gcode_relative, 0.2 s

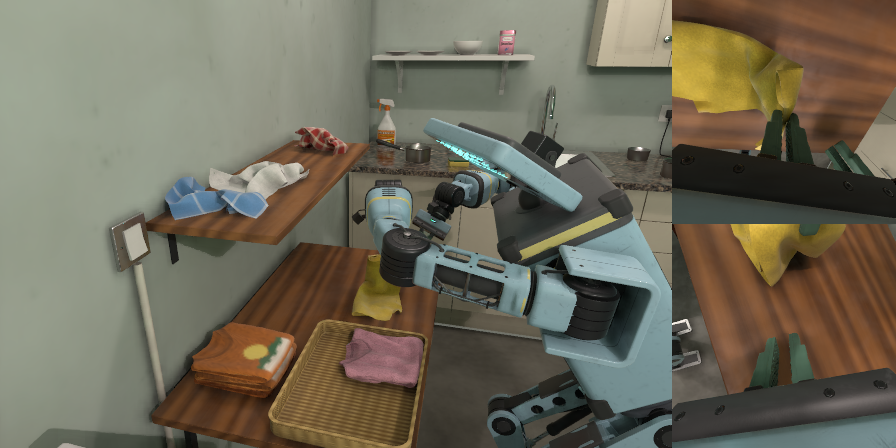R 420 -262 878, 42 48 -77, 91 -17 38, 14. L 489 -138 912, 0 -19 -98, 0 -98 19, 7. Base. Camera 321 1062 1491, 24 -90 -37, -97 -26 -1

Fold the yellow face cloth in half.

T2 G91 G1 X0.2 Y-16.8 Z-1.7 A-2.5 B0.2 C0.0 S7.8
